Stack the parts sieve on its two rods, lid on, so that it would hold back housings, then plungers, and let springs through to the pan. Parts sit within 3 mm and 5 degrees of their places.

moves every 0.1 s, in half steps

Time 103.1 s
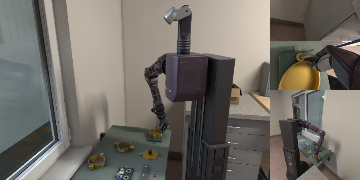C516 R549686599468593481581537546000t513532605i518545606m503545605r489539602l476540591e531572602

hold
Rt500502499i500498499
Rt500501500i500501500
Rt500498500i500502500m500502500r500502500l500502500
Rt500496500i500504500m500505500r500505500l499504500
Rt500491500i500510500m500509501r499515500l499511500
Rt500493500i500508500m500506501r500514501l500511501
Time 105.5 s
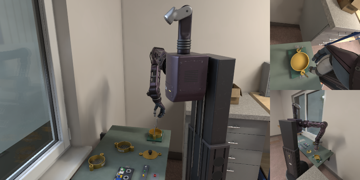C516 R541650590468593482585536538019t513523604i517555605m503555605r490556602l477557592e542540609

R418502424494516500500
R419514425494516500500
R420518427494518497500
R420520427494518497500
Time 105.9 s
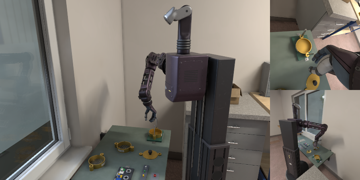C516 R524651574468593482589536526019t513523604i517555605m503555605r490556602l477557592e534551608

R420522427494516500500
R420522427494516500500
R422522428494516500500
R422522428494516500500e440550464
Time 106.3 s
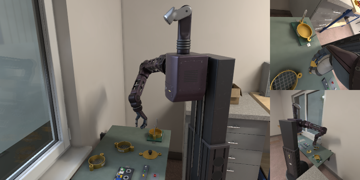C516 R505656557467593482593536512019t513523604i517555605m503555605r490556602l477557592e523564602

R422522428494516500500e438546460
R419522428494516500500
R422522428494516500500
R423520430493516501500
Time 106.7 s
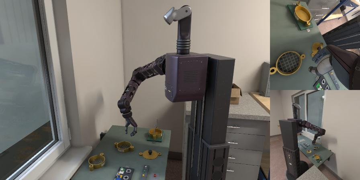C516 R488661542465592483594535499019t513523604i517555605m503555605r490556602l477557592e510574592

R422520428493516501500
R423522430496516501500
R423522430496516501500
R425526431494516503500
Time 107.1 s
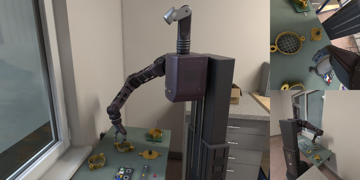C516 R474665529463592483593535488019t513523604i517555605m503555605r490556602l477557592e500583579

R425530431494516503500
R427536434496512501500
R434540441497508503500
R454544458
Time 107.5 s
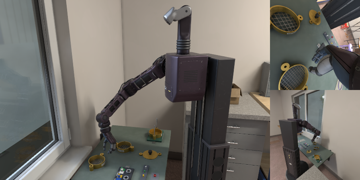C516 R456673513461591483591535477019t513523604i517555605m503555605r490556602l477557592e493590560

R476542478
R492532494
R500520500
R503512500
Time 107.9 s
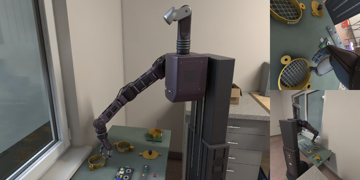C516 R453680510460590483591535477019t513523604i517555605m503555605r490556602l477557592e492594551

R501506499500500500500
hold
hold
hold
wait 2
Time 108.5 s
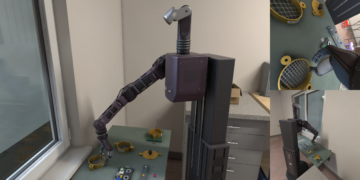C516 R453681510461590483591535477019t513523604i517555605m503555605r490556602l477557592e492595551

R503500500
hold
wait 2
R501508499
R501520499
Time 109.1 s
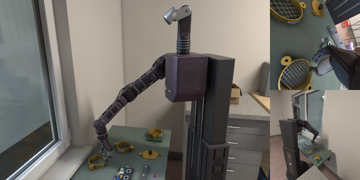C516 R453682511461590483591535477019t513523604i517555605m503555605r490556602l477557592e493595550

R501530499
R501534499
R503528500
R501518499
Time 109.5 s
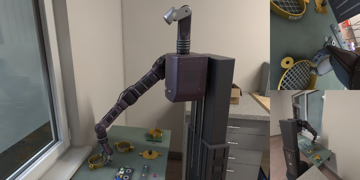C516 R453689511461590483591535477019t513523604i517555605m503555605r490556602l477557592e494598544

R501508499500500500500
hold
hold
Rt500505500i500497500m500495500r500495500l500495500
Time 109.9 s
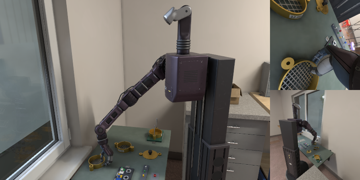C516 R453690511461590483591535477019t513523604i517555605m503555605r490556602l477557592e494599542

hold
Ri500497500m500495500r500495500l500495500
Rt500504500i500496500m500495500r500495500l500495500
Rm500495500r500495500l500495500
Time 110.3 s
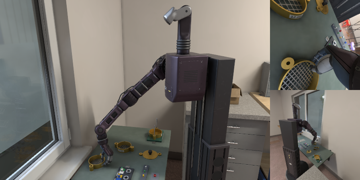C516 R453690511461590483591535477009t513528604i517551605m503549605r490550602l477551592e494599542

Rt500504500i500496500m500495500r500495500l500495500
Rt499504500i500496500m500494499r500495500l500495500
Rt499504500i500496500r500496500
Ri500496500m500499499
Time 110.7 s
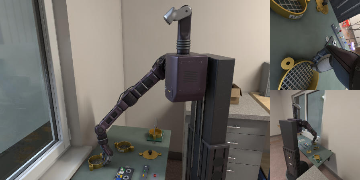C516 R453690511461590483591535477001t512532605i517546605m503544606r490543602l477544592e494599542

Rt500499500i500496500m501500500
Rt501505498i500499499m501498499r500497500l500497500
Rt501510497i500498499m501496499
Rt501514495i500496498
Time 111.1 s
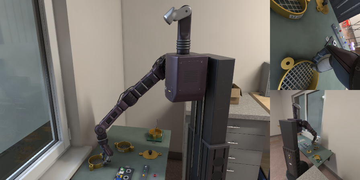C516 R453690511461590483591535477000t513533604i518545605m504544606r490540602l477542592e494599542

R501498499t501512496m500496498
R501488499m500495498r500499500
R501476499i499495498
R504454501500502500500e491472554
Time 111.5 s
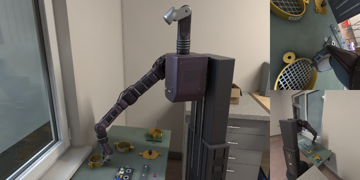C516 R453687511461591483591535477000t514534604i518546605m503543606r490539602l477541592e494598545

R513438504500506500500
R528440512500518500500t499510496i500493497m500497498
R539450518500530500500
R542462518500538500500
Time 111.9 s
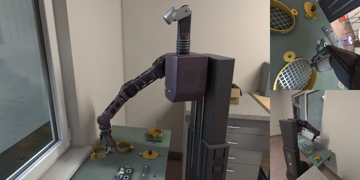C516 R459675514459590490586535462000t514533604i518546605m503543605r490539602l477541592e494591561

R538472513500540500500
R532478510500538500500
R530480510500538500500
R530482513500540500500
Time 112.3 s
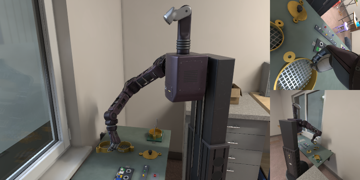C516 R465670517457590502572535440000t514533604i518546605m503543605r490539602l477541592e499588572

R531484515500540500500
R529484516500538500500
R528484517500538500500t498510497
R527486519500540500500
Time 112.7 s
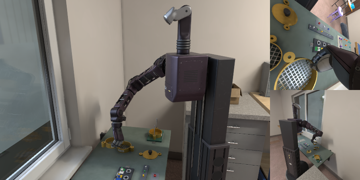C516 R471668521459590513554535424000t514533604i518546605m503543605r490539602l477541592e504587580

R527486519500540500500
R527486522500540500500
R524486522500540500500
R524488522500538500500
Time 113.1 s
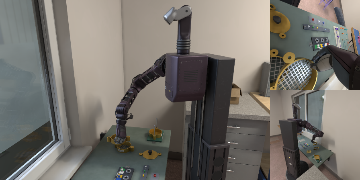C516 R476664527465591525527535410000t513533605i518546605m503543605r490539602l477541592e511585586

R524486524500538500500
R524486527501540501500
R524486527501540501500
R524486527500540500500
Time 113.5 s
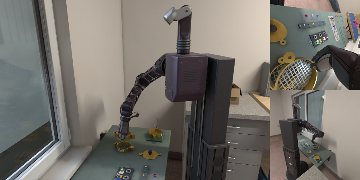C516 R481662533473590534500535406000t513534605i518546605m503543605r490539602l477541592e517583591

R522486529500540500500
R522488531501540499500
R522488531501538499500
R522486534500538500500
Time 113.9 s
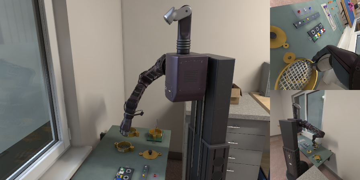C516 R486660540483591539477535409000t513534605i518546605m503543605r490539602l477541592e523580596

R524486536500540500500
R524486536500540500500
R524486536501538499500
R524486539501538499500t498510496
